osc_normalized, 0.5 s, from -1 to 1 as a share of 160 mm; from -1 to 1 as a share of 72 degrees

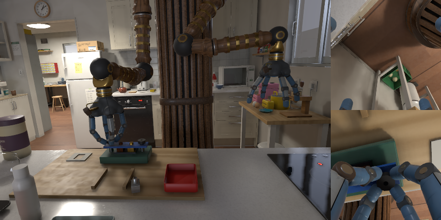R 530 -354 944, 0 0 -100, -88 -48 0, 26, tips 0 -23 178, 23 0 178, 0 23 178, -23 0 178. L 339 381 1044, 0 0 -100, 0 -100 0, 195, tips 0 110 179, 110 0 179, 0 -110 179, -110 0 179. Camera 1289 -91 1231, -97 -4 -22, -3 100 -5

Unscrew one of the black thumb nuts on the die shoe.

[0.001, 0.001, 0.001, 0.002, 0.001, 0.632, 0.89, 0.000, 0.000, 0.000, -0.012, -0.005, -0.004, 0.003, -0.008, -0.008, 0.014, -0.001, -0.006, 0.000, 0.000, 0.000, 0.000, 0.000, 0.000, -1.00, 0.000, 0.000, 0.000, 0.000, 0.000, 0.000, 0.000, 0.000, 0.000, 0.000, 0.000, 0.000]
